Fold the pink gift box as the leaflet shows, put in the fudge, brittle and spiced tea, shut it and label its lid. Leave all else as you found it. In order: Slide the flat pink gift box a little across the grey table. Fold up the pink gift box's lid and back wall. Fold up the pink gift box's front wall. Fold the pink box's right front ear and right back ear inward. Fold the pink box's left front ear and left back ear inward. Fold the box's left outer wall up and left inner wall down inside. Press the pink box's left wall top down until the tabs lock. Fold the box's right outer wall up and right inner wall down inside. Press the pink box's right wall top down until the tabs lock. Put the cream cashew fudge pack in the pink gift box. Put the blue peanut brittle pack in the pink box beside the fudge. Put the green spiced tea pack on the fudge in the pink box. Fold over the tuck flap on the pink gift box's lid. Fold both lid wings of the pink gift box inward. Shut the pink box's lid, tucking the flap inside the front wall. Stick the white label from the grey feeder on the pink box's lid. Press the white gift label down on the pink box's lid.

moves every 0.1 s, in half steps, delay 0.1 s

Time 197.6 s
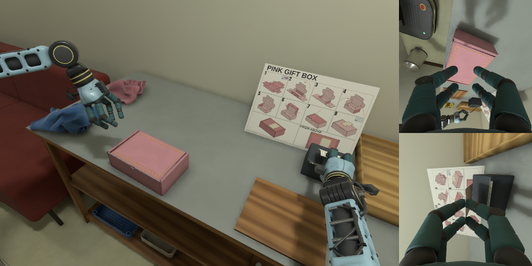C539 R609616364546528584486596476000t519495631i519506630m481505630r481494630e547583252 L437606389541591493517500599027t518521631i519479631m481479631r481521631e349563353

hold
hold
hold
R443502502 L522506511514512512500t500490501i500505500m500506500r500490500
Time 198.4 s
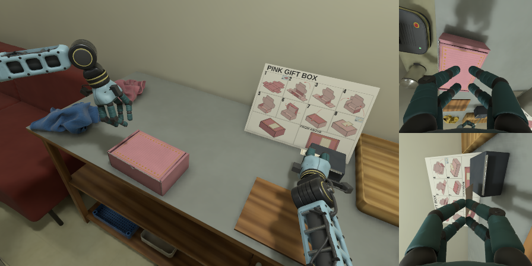C539 R587615365546528584486596475000t519495631i519506630m481505630r481494630e545595244 L447609394525597505534486593013t518513631i519484631m481485631r481513631e363562359

R355490500 L562518532539530531500t500498499i500503499m500503499r500498499
R354492501503502500500 L543512521529520522500t500494498i500508497m500508497r500492497
R353492503 Lt500499500i500502500m500501500r500499500
R351492502 Lr500501501
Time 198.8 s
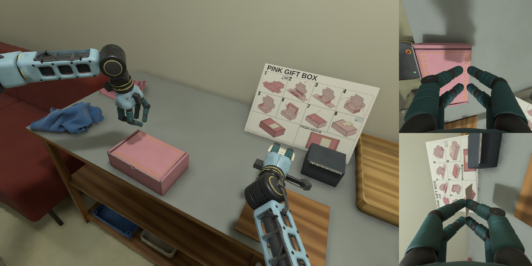C539 R562614365547528584486596476000t519495631i519506630m481505630r481494630e540603243 L455612399512597520550477584002t518509630i519490630m481491630r481508630e376560362

R351492502500500500500 L497498500503502500500
R351494502
R353494503 L498498499
R353494503500502500500
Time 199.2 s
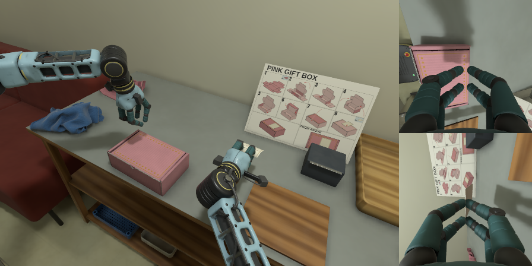C539 R535613366548528583486596476000t519495631i519506630m481505630r481494630e534610248 L455612399512597521550476583006t518511631i519489631m481489631r481511631e376560362

R351494502
R351494502
R354494501
R354492501
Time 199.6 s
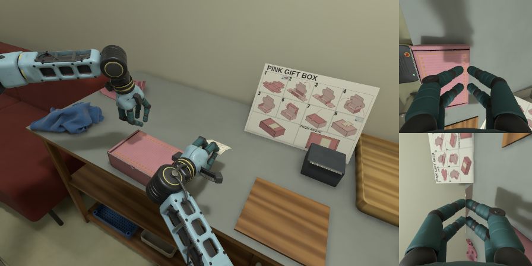C539 R508612367549528583486596476000t519495631i519506630m481505630r481494630e522616259 L455612399512597521550476583006t518511631i519489631m481489631r481511631e376560362

R355492500
R355494500
R355494500500502500500
R355494500
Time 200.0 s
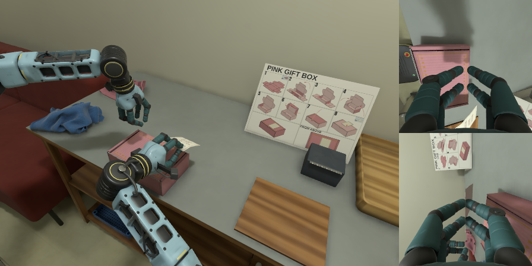C539 R481611368549528583486596476000t519495631i519506630m481505630r481494630e506618270 L455612399512597521550476583006t518511631i519489631m481489631r481511631e376560362

R364496502
R404520507497500503500
R451542514495500506500
R487540510
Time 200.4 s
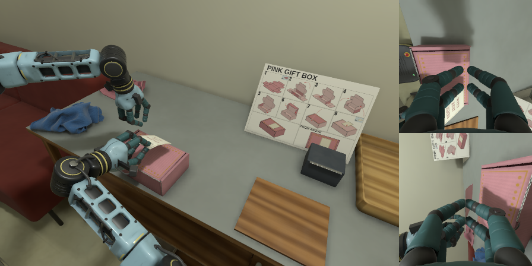C539 R462614370550529581485596475000t519495631i519506630m481505630r481494630e492617277 L455612399513597521550476583006t518511631i519489631m481489631r481511631e376560362

R500520503497498503500
hold
hold
hold
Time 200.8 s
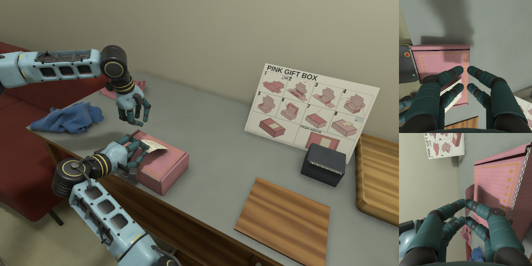C539 R462617370549531582484595474000t519495631i519506630m481505630r481494630e491618277 L455612399513597521550476583006t518511631i519489631m481489631r481511631e376560362

hold
hold
R504498498
hold
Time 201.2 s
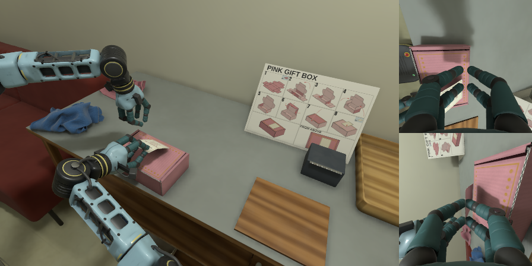C539 R462617370549531582484595474000t519495631i519506630m481505630r481494630e491618276 L455612399513597521550476583006t518511631i519489631m481489631r481511631e376560362

hold
hold
R502518501496500502500 L528516482
R503536505490500505500 L557534467e547506503
R502542501484500510500 L576546457
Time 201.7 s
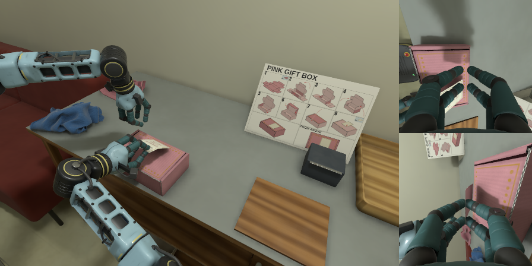C539 R462619371549532581483595472000t519495631i519506630m481505630r481494630e491618276 L457613398513597521550476583006t518511631i519489631m481489631r481511631e379561362

R500538494478500513500 L577548456
R495530490474500515500 L562550461
R495524490474500515500 L544552470
R497512495482500511500t500512494m500486493r500517490 L527546478
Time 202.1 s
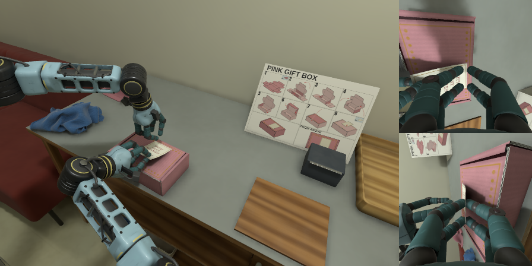C539 R462626371546547576476588460000t519495631i519506630m481505630r481494630e489618276 L470623391512597521550476583006t518511631i519489631m481489631r481511631e390564362

R498506496 L516540485
L508532491
L504528495
L500516497
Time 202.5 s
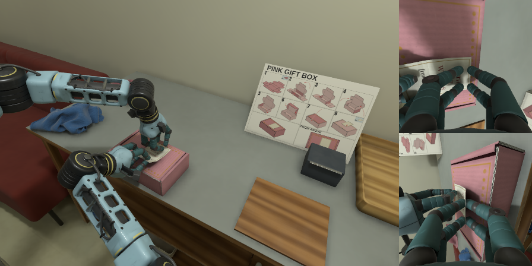C539 R462628370544553573472585455000t519495631i519506630m481505630r481494630e488618276 L473630388512597521550476583005t518511631i519489631m481490631r481511631e392567362

Rt500509496i500487493m500489495r500513493
Rt500503499i500495498m500496499r500505498 Lm500497501
Rt500499500i500501500m500501500r500499500 L502510501i500497502m500496502
Rt500497500i500503500m500503500r500497500 Li500496502
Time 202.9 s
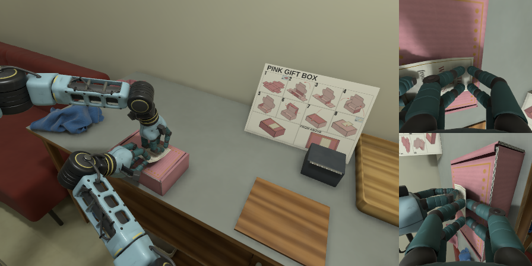C539 R462628370544553573473585455000t519494631i519506630m481506630r481494630e488618276 L473631388513597521550476583003t518511631i519491630m481492630r481511631e392567362

R501498498t500495500i500505500m500505500r500495500 Lm500495502
Rt500491500i500509500m500509500r500491500 Li500495503
Rt500493500i500510500m500507500r500494500 Li500494503m500494503
Ri500509500
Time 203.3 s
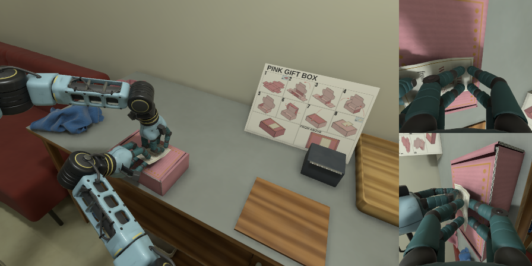C539 R462628370544553573473585455010t519487631i519513631m481513630r481487631e488618276 L473631388513597521550476583003t518511631i519491630m481491630r481511631e392567361

Ri500506500m500501501 Li500494503m500493503
Rr500499501 Li500493503m500493503
hold
Ri500501500 Lm500492503
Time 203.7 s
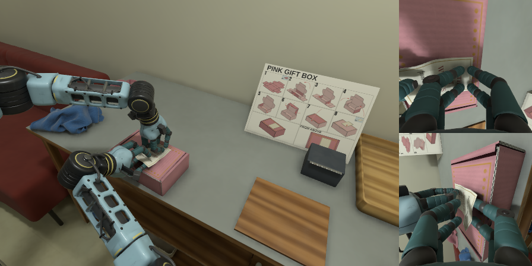C539 R462628370544553573473585455018t519484631i519519631m481516631r481485631e488618276 L473630388513597521550476583004t518511631i519491630m481491630r481511631e392567361

Li500492503
Ri500500501 Li500492504
Ri500499500 Lm500491504
R498496493 Li500491504
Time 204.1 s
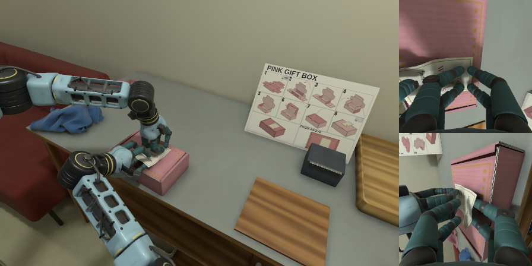C539 R462627370544553573473585455018t519484631i519519631m481515632r481484631e488618276 L473630388513597521550476583004t518511631i519491630m481491630r481511631e392567362

R496492489i500499500
R493490484i500499500 Lm500491503
R491488479i500498499 Lm500491503
R486482470 Li500491503m500491503
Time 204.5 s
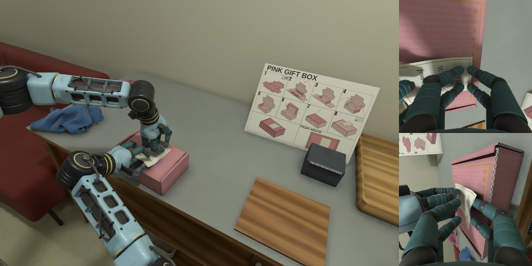C539 R461627369544552573473585455018t519484631i519518632m481515631r481484631e489618276 L473630388513597521550476583005t518511631i519490631m481489631r481511631e392567362

R483478464i500498498
R485482471i500498498
Ri500497498 Li500495502
R495492490 Li500497502m500497501
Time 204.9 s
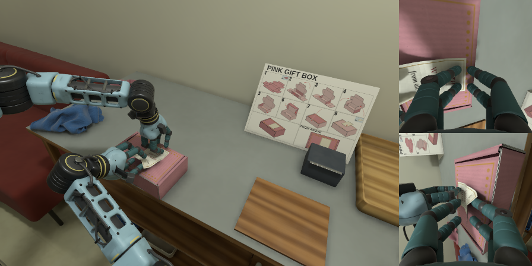C539 R459624365543552573473585455018t519484631i519518632m481515631r481484631e488619275 L473630388513597520550476583009t518511631i519485632m481485632r481511631e392567362

Ri500496497 Li500498502m500498501
hold
Ri500496497 Li500499501m500499501
Lm500499501
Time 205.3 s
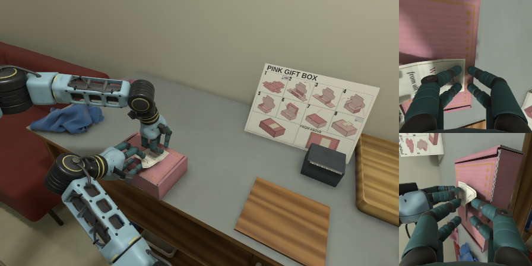C539 R459623364543552573473585455015t519484631i519516630m481515631r481484631e488619275 L473630388512597520550476583008t518511631i519487632m481486632r481511631e392567361

Ri500500501 Li500498501m500499501
Li500498501m500499501
Rt500494500i500507502m500506500r500494500
Rt500488500i500512501m500512500r500489500 Li500499501m500499501
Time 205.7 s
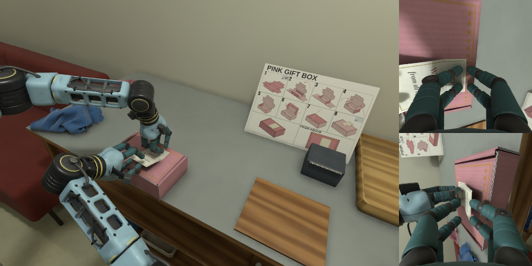C539 R458623364544553573473585455015t519484631i519515631m481515631r481484631e488619275 L473630387513597520550476583007t518511631i519488631m481487632r481511631e392567361

R500500500
Rt500494500 Lm500500501
R498500499
Li500499501
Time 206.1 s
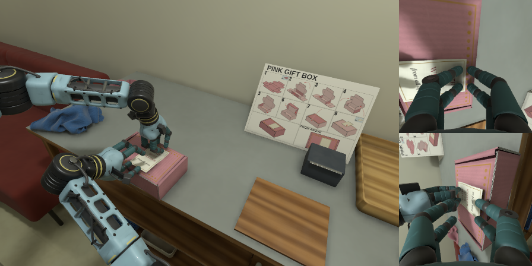C539 R458623364544553573473585455037t519473631i519526631m481526632r481474632e488619275 L473630387513597520550476583006t518511631i519488631m481488631r481511631e392567361

R500498497
Lm500499501
hold
R500500500
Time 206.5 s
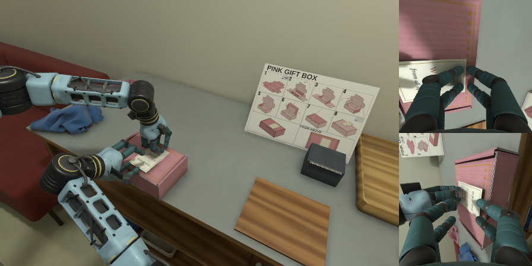C539 R458622363544553573473585455037t519473631i519527631m481527632r481473632e488619275 L473630388512597521550476583006t518511631i519489631m481489631r481511631e392567361

hold
hold
hold
Lm500498501
hold
R502504504
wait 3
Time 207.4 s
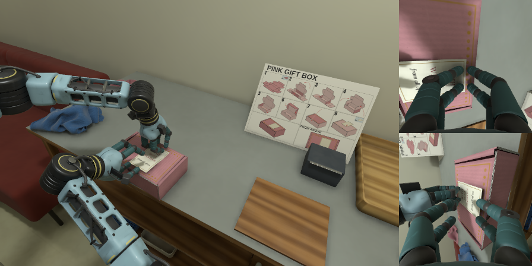C539 R458623363544553573473585455037t519473631i519527631m481527632r481473632e487619275 L473630388512597521550476583005t518511631i519489631m481489631r481511631e392567361

R492468485 L502500504t500504500i500494502m500493501r500504500
R484440473e505480525 L500486503i500493502m500492501
R485444474e530458544 L500484503t500504500m500492501
R490470484e553436558 Lm500496500
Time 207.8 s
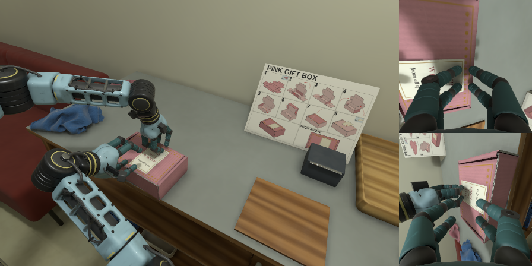C539 R456616361544553573472585455037t519473631i519527631m481527632r481473632e489616279 L473629389512597521550476583014t518514631i519484633m481483632r481514631e392567362

Re563422559 Li500500499m500501499
Re560412556 Li500502498m500503499
Re551406551
Re541398548
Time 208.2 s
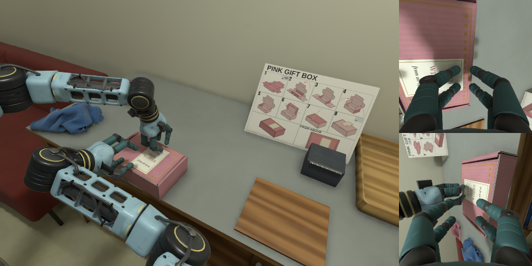C539 R455615360544552573473586456037t519473631i519527631m481527632r481473632e499601289 L473628388513597521550476583015t518515631i519485631m481484631r481515631e392566362

Re532392543
Re521390537
R508494494496500505500t500499500i500501500m500501500r500499500e519392527 L496498489496500502500
R527482481490502515500e542414507 L481498460485500508500e497494503
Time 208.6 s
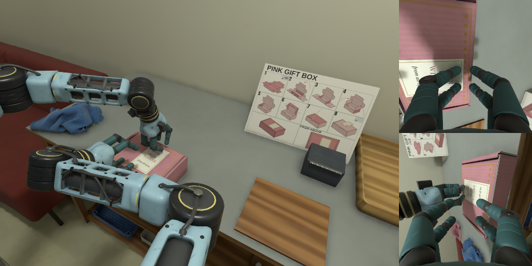C539 R455614360544552573473585456038t519473631i519527631m481527632r481473632e504581296 L473628388512597520550476583014t518515631i519485631m481484631r481515631e391566362

R550472466485506527500e570452483 L466500432474502515500e494494500
R575472459479508540500 L461504419470502519500
R595478457477510549500 L464510425472504518500
R606484459474510554500 L478518449480502512500
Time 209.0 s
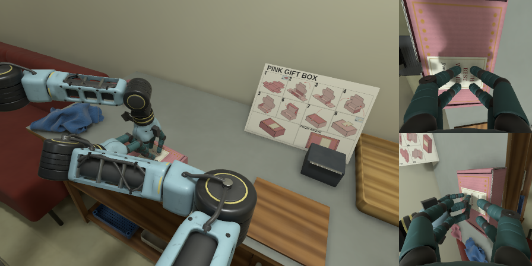C539 R467610353533568565453572449039t519472631i519528631m481528632r481472632e520576290 L466629376503600505553494585014t518515631i519485631m481485631r481515631e389566362

R609486459474512554500e610532402 L488524474489502507500
R610486460474512554500e595532395 L495518490
R610488460473512553500e581528393
R610488460474512554500e570518391
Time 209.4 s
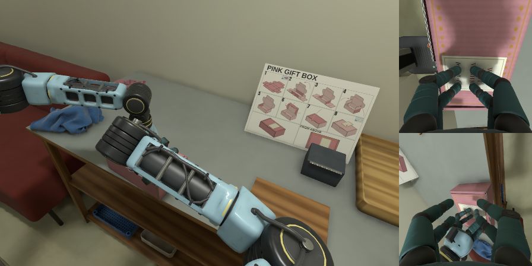C539 R486608345510585551429542443039t519472631i519528631m481528632r481472632e538581271 L465631373501600501554499584014t518515631i519485631m481485631r481515631e389567362

R610488460474512554500 L497510497
R612490459474510554500
R603490462477510549500
R569494475485506532500
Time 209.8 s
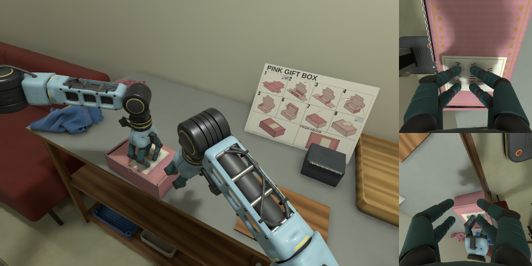C539 R505606337482591538417507445039t519472631i519528631m481528632r481472632e547582253 L465631373501600501554499584014t519515631i519485631m481485631r481515631e389567362

hold
R507500498
hold
Lt500499501
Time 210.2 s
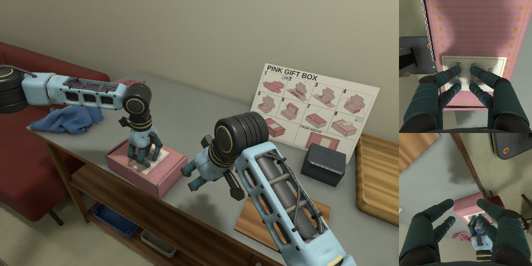C539 R509606336477591536416500446039t519472631i519528631m481528632r481472632e548582250 L465631373501600501554499584014t519515631i519485631m481485631r481515631e389567362

hold
Lr500501501
hold
R496498499
Lr500501500
hold
R498500499
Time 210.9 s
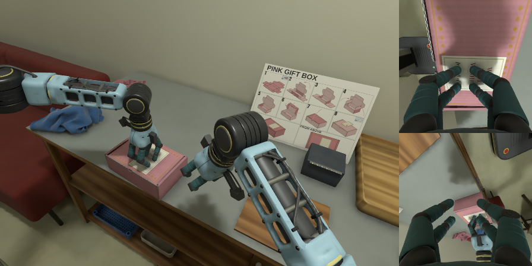C539 R508606336477591536416500446039t519472631i519528631m481528632r481472632e548582250 L465631373500600501554499584014t519515631i519485631m481485631r481515631e389567362

hold
Lt500501500
L497498497
L497478497i500499500m500499500r500502500
L485454505t500514500i500487500m500487500r500514500
L464434514t500513500r500513500
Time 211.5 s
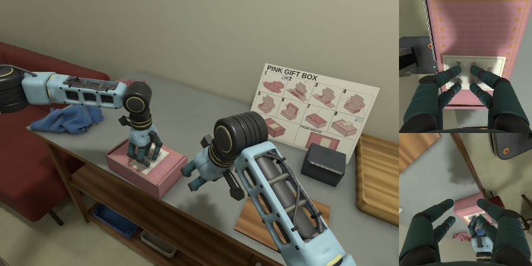C539 R508606336477591535416500446039t519472631i519528631m481528632r481472632e548582250 L464628373500600500554500584020t519518631i519482631m481482631r481518631e388566362

L442426521m500490500r500510500
L427424530e439466498
L418422535
L416422536
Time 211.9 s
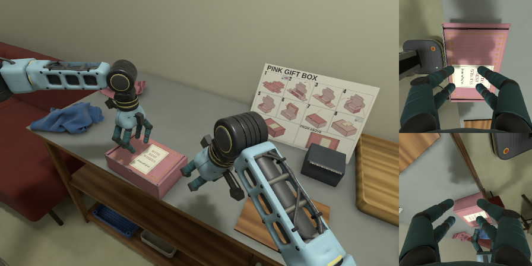C539 R508606336477591536416500446039t519472631i519528631m481528632r481472632e548583250 L453614378501600500554499584040t519528631i519472631m481472631r481528631e377560362

L434438528
L463466516
hold
hold
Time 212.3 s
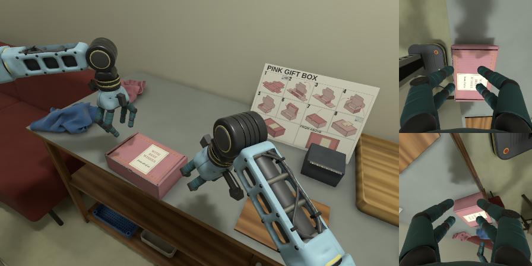C539 R508606336477591536416500446039t519472631i519528631m481528632r481472632e548583250 L444606382501600500554500584040t519529631i519472631m481472631r481528631e371558361

L500498497
hold
hold
hold
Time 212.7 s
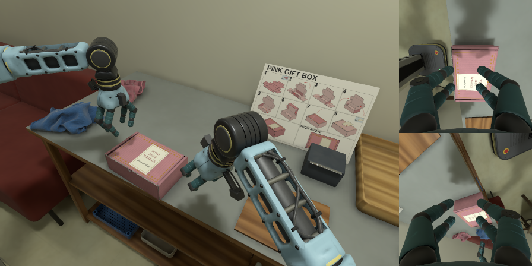C539 R508606336477591536416500446039t519472631i519528631m481528632r481472632e548583250 L444606382500600500554500584040t519529631i519472631m481472631r481528631e371558361

hold
hold
hold
hold
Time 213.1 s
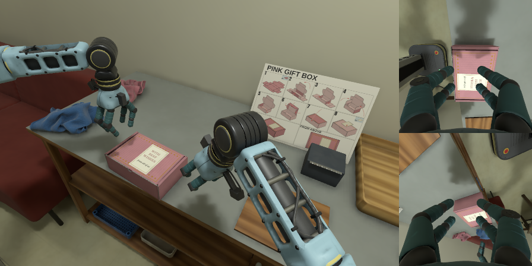C539 R508606336477591536416500446039t519472631i519528631m481528632r481472632e548583250 L444606382500600500554500584040t519529631i519472631m481472631r481528631e371558361

hold
hold
hold
hold
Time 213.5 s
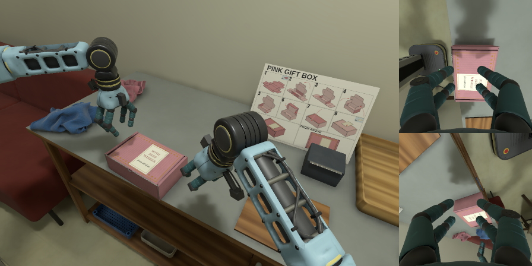C539 R508606336477591536416500446039t519472631i519528631m481528632r481472632e548583250 L444606382500600500554500584040t519529631i519472631m481472631r481528631e371558361

done
